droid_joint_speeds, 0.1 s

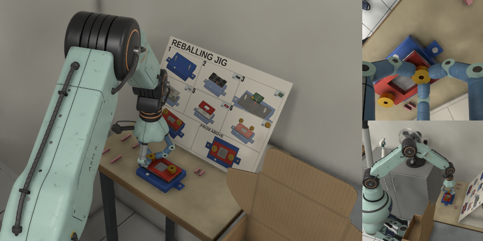R joints -5 41 86 -2 44 10, 544 52 838, 0 0 -100, 100 -6 0, 19, tips 0 -19 131, 13 10 131, -14 10 132. Torso joints 255. Camera -254 -265 1608, 77 23 -59, 31 -95 4

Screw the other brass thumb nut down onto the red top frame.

[0.01, 0.00, 0.00, 0.00, -0.01, 0.03, 0.97, 0.000, 0.000, 0.000, 0.000, 0.000, 0.000, 0.000, 0.000, 0.000, 0.000]
